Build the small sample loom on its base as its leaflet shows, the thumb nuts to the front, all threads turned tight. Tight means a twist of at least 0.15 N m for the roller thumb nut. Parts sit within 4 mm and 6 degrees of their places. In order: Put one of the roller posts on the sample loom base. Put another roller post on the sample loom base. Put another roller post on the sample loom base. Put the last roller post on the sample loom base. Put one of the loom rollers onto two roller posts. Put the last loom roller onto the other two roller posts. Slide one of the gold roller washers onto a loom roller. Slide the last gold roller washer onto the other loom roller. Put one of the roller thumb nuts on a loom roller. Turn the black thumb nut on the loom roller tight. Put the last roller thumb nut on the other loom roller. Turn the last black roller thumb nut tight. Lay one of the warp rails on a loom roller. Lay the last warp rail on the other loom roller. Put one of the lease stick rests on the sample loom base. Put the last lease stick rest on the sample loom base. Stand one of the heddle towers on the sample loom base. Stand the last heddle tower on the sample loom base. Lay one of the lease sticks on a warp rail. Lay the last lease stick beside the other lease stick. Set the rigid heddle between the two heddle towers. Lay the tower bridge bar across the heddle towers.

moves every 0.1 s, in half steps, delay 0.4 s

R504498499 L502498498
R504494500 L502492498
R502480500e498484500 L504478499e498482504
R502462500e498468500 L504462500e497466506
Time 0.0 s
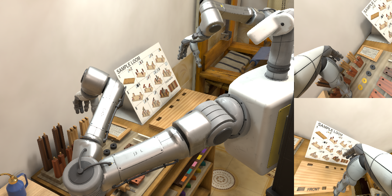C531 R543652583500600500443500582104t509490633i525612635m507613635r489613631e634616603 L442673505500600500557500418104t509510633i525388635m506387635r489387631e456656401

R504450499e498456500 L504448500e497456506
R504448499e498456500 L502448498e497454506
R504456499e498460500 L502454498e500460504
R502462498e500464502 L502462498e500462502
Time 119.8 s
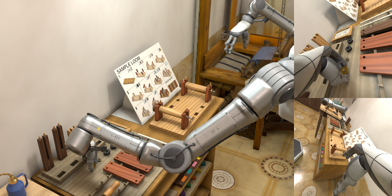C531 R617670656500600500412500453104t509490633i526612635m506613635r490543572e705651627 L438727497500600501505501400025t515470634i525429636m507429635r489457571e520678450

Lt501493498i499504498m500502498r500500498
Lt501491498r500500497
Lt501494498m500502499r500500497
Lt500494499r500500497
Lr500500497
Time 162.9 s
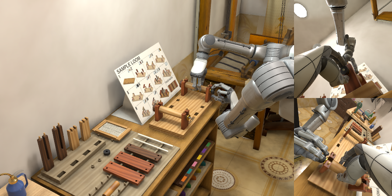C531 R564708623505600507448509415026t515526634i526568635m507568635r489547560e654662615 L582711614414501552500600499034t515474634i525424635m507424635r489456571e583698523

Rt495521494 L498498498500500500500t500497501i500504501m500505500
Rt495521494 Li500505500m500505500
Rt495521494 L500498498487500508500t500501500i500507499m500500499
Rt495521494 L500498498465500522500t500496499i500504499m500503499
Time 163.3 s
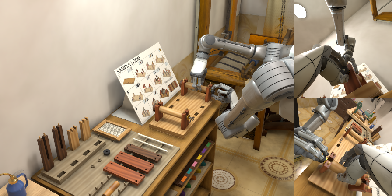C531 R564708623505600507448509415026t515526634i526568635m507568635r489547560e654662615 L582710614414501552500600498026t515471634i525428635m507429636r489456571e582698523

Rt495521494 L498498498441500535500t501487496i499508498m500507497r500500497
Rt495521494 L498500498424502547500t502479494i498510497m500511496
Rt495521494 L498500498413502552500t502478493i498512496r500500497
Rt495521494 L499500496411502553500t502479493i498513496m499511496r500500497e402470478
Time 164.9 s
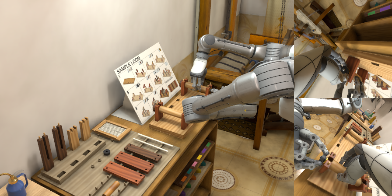C531 R564708623505600507447509415026t515526634i526568635m507568635r489547560e654662615 L581710614415500553464428441020t516468634i526431636m506433635r489455561e547678527

Rt494521494 L500496498417498548500t501479493
Rt494521495 L502496498428498541500t501479493e564462552
Rt494521495 L500496498450498530500t501479494e549452546
Rt494521494 L500496498478498513500t501479494
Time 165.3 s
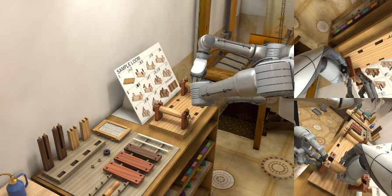C531 R564708623505600507447509415026t515526634i526568635m507568635r489547560e654662615 L581710614415500553495400492020t515468634i526431636m506433635r489453560e554671539

Rt494521494 Lt501479494
Rt494521494 L498498498500498500500t501479493
Rt494521494 L498498498500498500500t501479493
Rt494521494 Lt501479493
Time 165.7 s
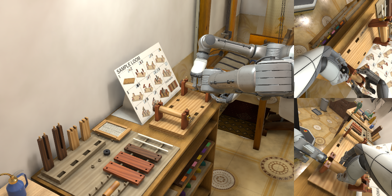C531 R564708623505600507447509415026t515526634i526568635m507568635r489547560e654662615 L582710614415500553522409536020t515468634i526431636m506433635r489453560e568661551

Rt494521494 Lt500489497i499507498m500505498e500492504
Rt494521494 L500496498500500500500t500500501i500501500m500501500
Rt494521494 L500496498513500492500t500501500i500499500m500499500e487480506
Rt494521494 L498498498537500476500
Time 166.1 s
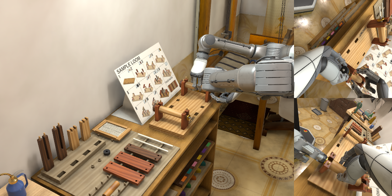C531 R564708623505600507447509415026t515526634i526568635m507568635r489547560e654662615 L582710614415501552522410537020t515468634i526431636m506433635r489453560e568661551

Rt494521494 L498498498561498463500t500500499i500499499m500499499
Rt494521494 L499498496579498451500t500501500i500499500
Rt494521494 L499498496587500446500t499504500i500495500m500496500
Rt494521494 L499498496589500447500t499506500i500494500m500493499r500502505
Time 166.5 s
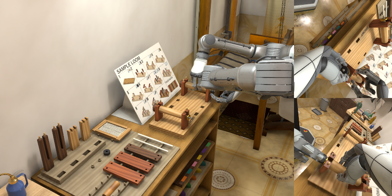C531 R564708623505600507448509415026t515526634i526567635m507568635r489547560e654662615 L582710614415501552515404525024t515470635i526429636m506430636r489453560e564659551

Rt494521494 L500498498591500449500t499503500
Rt494521494 L500500498591502449500i500498500m501497500r500501506
Rt494521494 L500502496591502449500r500501506
Rt494521494 L501502494591502449500m500501501r500501505
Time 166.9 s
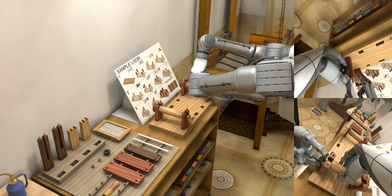C531 R564708623505600507448509415026t515526634i526567635m507568635r489547560e654662615 L581710614414502551479408467032t515474634i526426636m506426636r489454561e550665540

Rt494521494 L500500496591502449500m500501500r500501504e495556439
Rt494521494 L502500498591502449500r500501502
Rt494521494 L500502498591502449500e526546469
Rt494521494 L502504498591502451500
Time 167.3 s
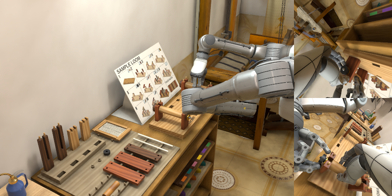C531 R564708623505600507448509415026t514526634i526567635m507568635r489547560e654662615 L581710614414502550453461421035t514475634i526423636m507423636r489456569e543677525

Rt494521494 L502502498591500451500e557542497
Rt494521494 L502500498591500449500
Rt494521494 L504500499591500447500
Rt494521494 L504500499591500449500
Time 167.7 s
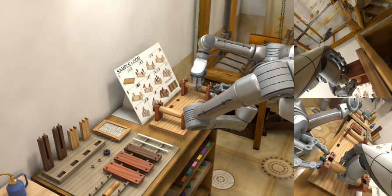C531 R564708623505600507447509415026t514526634i526567635m507568635r489547560e654662615 L581710614414502551453536419035t514475635i526424636m507424635r489457571e548688518

Rt494521494 L504498499585500452500
Rt494521494 L502498498572498457500
Rt494521494 L502500496550498470500
Rt494521494 L502500496524498487500
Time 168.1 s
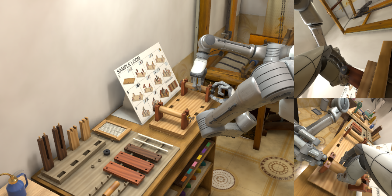C531 R564708623505600507447509415026t514526634i526567635m507568635r489547560e654662615 L581711614414502552475586455035t514475634i526424636m507424635r489457571e560694519

Rt494521494
Rt494521494
Rt494521494 L500498496500500500500
Rt494521494
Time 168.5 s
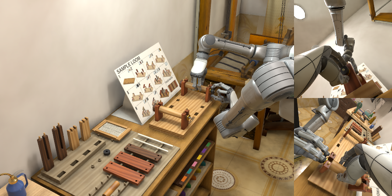C531 R564708623505600507448509415026t515526634i526567635m507568635r489547560e653662615 L582711614414500552500600499035t514475634i526424636m507424635r489457571e582698523

Rt494521494 L500498498
Rt494521494 Lt501496500i500505500m500504500
Rt494521494 L502498498t501494500i500507500m500505500
Rt494521494 L502500498498500500500t501494500m500505500
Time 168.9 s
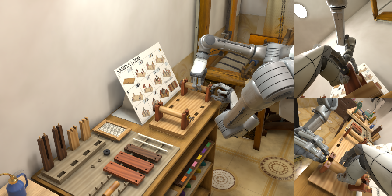C531 R564708623505600507448509415026t514526634i526567635m507568635r489547560e653662615 L582711614414500552500600500035t514475634i526424636m507424635r489457571e582698523

Rt494521494 Lt501495500i500507500m500505500
Rt494521494 Lt500500499i500502500m500506500
Rt494521494 Lt501493498i499505498m500504498
Rt494521494 Lt502480494i498511496m499509496r500500497
Rt494521494 Lt503468488i497516494m499514493
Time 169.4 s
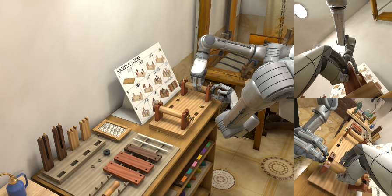C531 R564708623505600507448509415026t515526634i526567635m507568635r489547560e654662615 L582711614414501552500600499025t515470635i526429636m507428636r489457571e582698523

Rt494521494 L500498498489500509500t504467487i497517494m499515493r500500497
Rt494521494 L500498498465500522500t503468487i497518494m499516493r500500497
Rt494521494 L499498496441502535500t503468487r500500497
Rt494521494 L499496496424502545500t503469487m500516493r500500497
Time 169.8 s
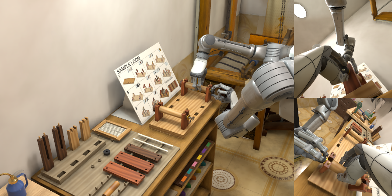C531 R564708623505600507448509415026t515526634i526567635m507568635r489547560e653662615 L582711614414501552500600499021t516468634i526431635m506430635r489457569e582698523

Rt494521494 L499496496415502552500t503468487r500500497
Rt494521494m500493498 L499496496412502556500t503468487r500499497
Rt494521494 L500498496412502556500t503468487r500499497
Rt494521494 L500496498413502554500t503468487e435466490
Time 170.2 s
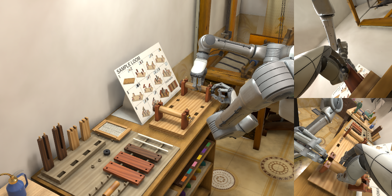C531 R564708623505600507448509415026t515526634i526567635m507568635r489547560e654662615 L582711614414501551478590461020t516467634i526432635m506430635r489457566e567697519

Rt494521494 L500496498413502554500t503468487r500499498
Rt494521494 L500496498413502554500t503468487e462462517
Rt494521494 L500496498413502552500t503468487r500499499
Rt494521494 L500496498411502551500t502468487r499498499e490456547
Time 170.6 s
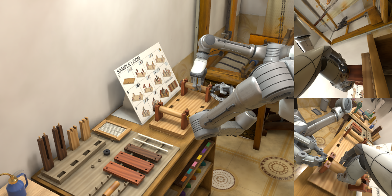C531 R564708623505600507447509415026t515526634i526567635m507568635r489547560e654662615 L581711614414500551454543422020t516467634i526432636m507430635r489456562e553693515

Rt494521494 L502496498411500553500t502468487
R502500498t494521494 L502496500413500554500t502468487e521450571
Rt494521494 L502496500413500554500t502468487
Rt494521494 L502498500411498553500t502468487
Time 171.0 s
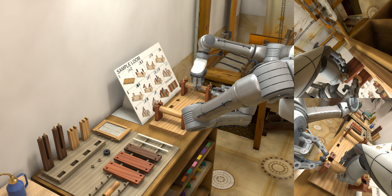C531 R564708623505600507447509415026t515526634i526567635m507568635r489547560e654662615 L581710614415500552452461422020t516467634i526432636m507430635r489454561e544683520

Rt494521494 L502498498417498550500t502468487
Rt494521494 L502498498426498543500t502468487
Rt495522494 L502498498448496530500t502468487
Rt495522494 L500498498474496515500t502468487
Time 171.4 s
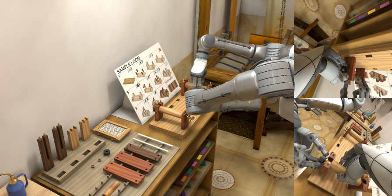C531 R564708623505600507447509415026t514526634i526567635m507568635r489547560e654662615 L581710614415499553479408466020t516467634i525432636m506431635r488453560e551673535

Rt494522494 Lt502468487m500514494
Rt494521494 Lt502468487m500512494
Rt494521494 Lt502468487
Rt494521494 L500498498489498507500t501468487i497519493
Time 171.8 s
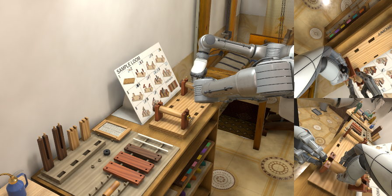C531 R564708623505600507447508415025t514526634i526567635m507568635r489547560e654662615 L582710614415500553501400502020t516467634i526431636m506432635r488453560e559669543

Rt495521494 L500498498469498520500t501468487
Rt495521494 L500498498465498522500t501468487m500512495
Rt495521494 L500498496480498514500t501469487i498521492
Rt495521494 Lt501469487
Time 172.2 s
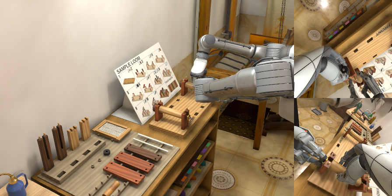C531 R564708623505600507447508415025t514526634i526567635m507568635r489547560e654662615 L582710614415501553503400506019t516467634i525431636m506433634r488453560e560668543

Rt495521494 Lt501469487m500510495
Rt495521494 L499496496t501469487
Rt495521494 Lt501469487
Rt495521494 L499498496491498507500t500469487
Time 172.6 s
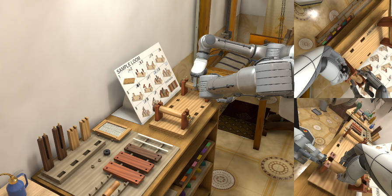C531 R564708623505600507447508415025t515526634i526567635m507568635r489547560e654662615 L582710614415501553513403522019t516467634i525430636m506434634r488453560e564667546

Rt495521494 L500498496474498517500t500470487e527472528
Rt495521494 L500498498471496519500t500469487e530458534
Rt495521494 Lt500469487
Rt495521494 L499498496496498503500t500469488m500510496
Rt495521494 Lt500470488
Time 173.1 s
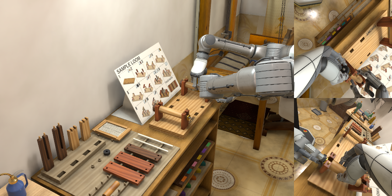C531 R564708623505600507447508415025t515526634i526567635m507568635r489547560e654662615 L582710614415501552515405526019t516467634i526430636m506434634r488453560e566665549

Rt495521494 L499498496t500470488
Rt495521494 Lt500470488
Rt497511498i499494498m500496499 Lt499484495i498511497m501505498e501494504
Rt500501500i500500501m500499500 Lt500500501i500501500m501500500
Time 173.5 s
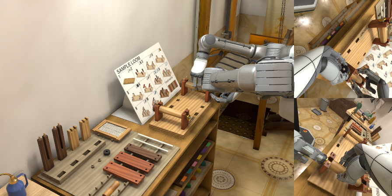C531 R564708623505600507447508415025t515526634i526567635m507568635r489547560e654662615 L582710614414501551521409536018t516466634i527430636m505434634r488453560e568661551

R502502498500500498500t500499500i500501500m500501500 Lt500501500i500499500m500499500e501488506
hold
R500500498t500499500i500500499m500501500 L498496498500500500500t500499499i500499500m500499500
Rt500499500 Lt500500499m500499500
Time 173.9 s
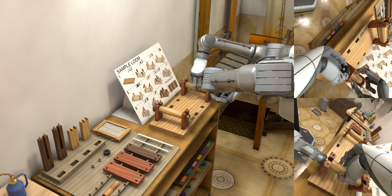C531 R564708623505600507447508415026t514525634i526567635m507568635r489547560e654662615 L582710614414501552521409536019t516467634i527430636m505434634r488453560e568661552

Rt499495500i500504500m500505500 L509496491t499504500i500496500m500495500
Ri499510499m500510499r500498505 L527498481t499508500i499493499m501490500r500502505e517488510
Rt500497500i499511500m499510499r501497507 L536496472506496497500t499507500i498495499m502489500r500501505e516476516
Rt500501500i500506500m499505500r501498508 L528492469516490488500t499504500i498498499m502494500r500501506e501478510
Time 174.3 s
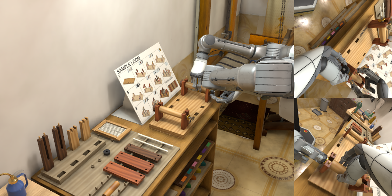C531 R564708623505600507447509415030t514524634i526570636m507570636r489547560e653662615 L582710614414501552521409536023t515469634i528427636m505432634r488453560e568659552

Ri500501500r500499506 L512488471527484479500i499501500m501499501r501501506e479480503
Rt500503500i500498500m500499500 L495486475533480474500t500499500e462472499
Rr500500502 L487484478538480470500r501502504e454460500
Rr500500501 L484482480540480471500m500501500e450452500
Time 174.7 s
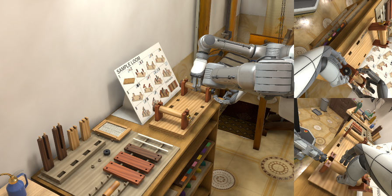C531 R564708623505600507447509415044t513520634i525580635m507580635r489544566e653662615 L587710610414501550519408534038t514476634i526422635m506422635r489454564e570656554

L484482480538478470500r500501502e450450498
Rr500500501 L484482480538478468500e450452494
L485482478538478468500e447462485
L485482478538480470500e445486475
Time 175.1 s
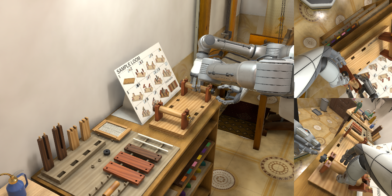C531 R564708623505600507447509415040t514523634i525579635m507579635r489544570e653662615 L586707605408507539497401511037t514475634i526423636m507422636r490456570e561648554

L485482478538480470500e444506467
R500498498 L483484478538480470500
L483484478538478470500
L483482478540478471500
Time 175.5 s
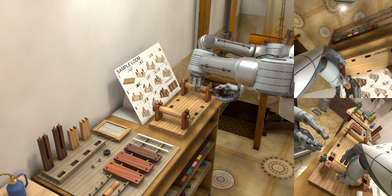C531 R564708623505600507447509415040t514523634i525579635m507579635r489544571e653662615 L583704601406518528476405481036t514475634i526423636m507423635r490457572e550641551

L483482476540480473500
L483482476538480472500
L483484476538480472500
L483484478538480472500
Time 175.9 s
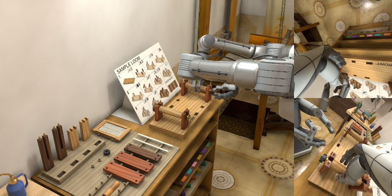C531 R564708623505600507447509415040t514523634i525579635m507579635r489544571e653662615 L580702596408533521461422451036t514475634i526423636m507423635r490457572e538645542

L481484475538480472500
L477484473538478470500e461526439
R502484498 L467482470534476468500e457524428
R502460498 L454480466530476465500e455534406
